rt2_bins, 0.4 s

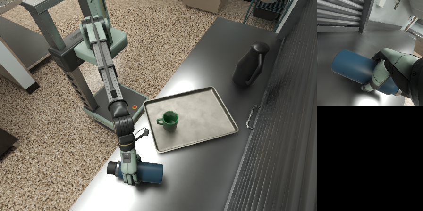R 781 -582 82, 19 6 -98, 45 -89 3, 71, tips 16 4 125, 21 91 125, 4 90 125, -12 90 122. Camera 973 -710 886, -30 48 -82, 86 52 -1

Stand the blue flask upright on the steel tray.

0 162 192 156 92 173 142 105 128 128 128 128 128 128 128 128 128 128 128 128
